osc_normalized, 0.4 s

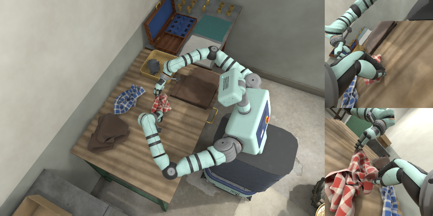R 650 46 909, 9 31 -95, 23 92 33, 0, tips 13 34 106, 18 44 106, 3 40 107. L 561 191 885, 1 -4 -100, 5 100 -4, 0, tips 14 -33 105, 18 -43 106, 4 -41 105. Base. Camera 200 730 2148, 27 -43 -86, -89 -45 -5

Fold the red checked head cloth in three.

[-0.220, -0.024, 0.188, -0.059, 0.014, -0.007, 1.00, 0.000, 0.000, 0.000, 0.000, 0.000, 0.000, 0.000, 0.000, 0.000, -0.022, 0.209, 0.271, -0.087, 0.000, 0.222, 1.00, 0.000, 0.000, 0.000, 0.000, 0.000, 0.000, 0.000, 0.000, 0.000, 0.000, 0.000, 0.000]
